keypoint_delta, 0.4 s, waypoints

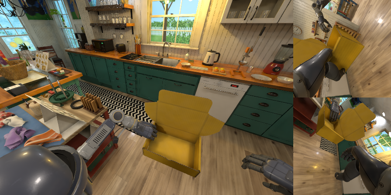R 409 464 147, 9 92 37, -61 -25 75, 56, tips 15 11 124, 21 82 125, 4 82 125, -13 83 122, -27 85 109. L 24 534 356, 39 86 32, -84 19 52, 3, tips 11 -37 121, 21 -56 124, 4 -55 126, -13 -55 122, -29 -57 110. Base. Head 26 36. Camera 655, 0 58 81, 100 0 0

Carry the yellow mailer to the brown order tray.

R500500499503501497498498503t500500500i500500500m500500500r500501500l500501500 L500499499504500498496501502t502479491i499512495m501510495r501506497l500501500 B528506523
